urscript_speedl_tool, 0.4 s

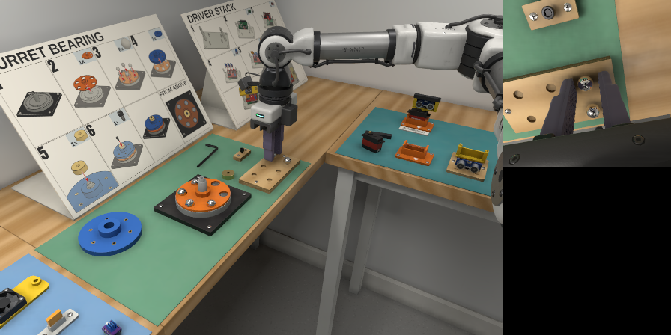R 45 426 739, 0 100 0, 53 0 85, 24. Base. Camera 453, 0 53 85, 100 0 0

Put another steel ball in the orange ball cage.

speedl(in_tool([0.001, -0.001, 0.002, 0.00, 0.00, 0.00]), a=5)
rq_move(254)
set_base([0.000, 0.000, 0.000])
